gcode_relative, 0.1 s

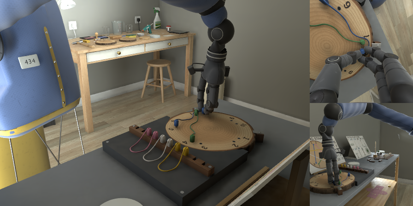R 723 174 28, -12 9 -99, -52 84 14, 0, tips 0 -10 175, 15 16 178, -15 -1 175. Camera 958 -666 397, -43 82 -38, 89 46 -1

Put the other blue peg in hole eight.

G91 G1 X0.0 Y0.0 Z0.0 A0.0 B0.0 C0.0 S8.2
M100 (thumb) 0.0 -9.1 2.6
M100 (index) 0.0 7.1 2.0
M100 (middle) 0.0 8.9 1.6
